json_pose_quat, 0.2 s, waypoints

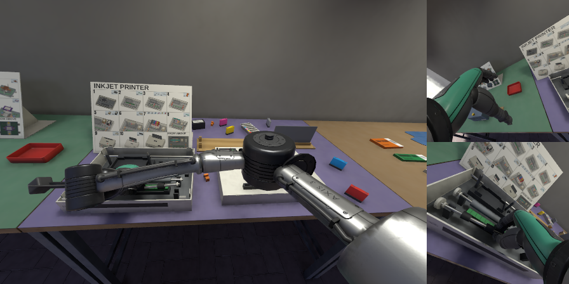R 525 87 41, 12 -3 -99, 95 -27 13, 0, tips 18 47 122, 24 54 125, 8 48 123, -10 41 57, -21 40 52. L 532 395 374, 34 1 -94, -94 -1 -34, 96, tips 15 12 123, 21 -106 124, 4 -106 125, -13 -107 122, -28 -104 102. Base. Camera 170 -30 439, 77 -30 -56, -32 -94 6
{"right": {"position": [0.525, 0.087, 0.041], "rotation": [0.050, 0.797, 0.601, 0.038], "gripper": 0.000, "thumb": [0.018, 0.047, 0.122], "index": [0.024, 0.054, 0.125], "middle": [0.008, 0.048, 0.123], "ring": [-0.010, 0.041, 0.057], "little": [-0.021, 0.040, 0.052]}, "left": {"position": [0.532, 0.395, 0.374], "rotation": [0.124, -0.701, 0.692, -0.120], "gripper": 0.096, "thumb": [0.015, 0.012, 0.123], "index": [0.021, -0.106, 0.124], "middle": [0.004, -0.106, 0.125], "ring": [-0.013, -0.107, 0.122], "little": [-0.028, -0.104, 0.102]}, "base": [0.000, 0.000, 0.000]}

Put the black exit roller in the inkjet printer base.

{"right": {"position": [0.525, 0.087, 0.053], "rotation": [0.050, 0.797, 0.601, 0.039], "thumb": [0.018, 0.068, 0.111], "index": [0.021, 0.041, 0.120], "middle": [0.005, 0.040, 0.118], "ring": [-0.010, 0.040, 0.058]}, "left": {"position": [0.532, 0.395, 0.373], "rotation": [0.120, -0.702, 0.692, -0.119]}}
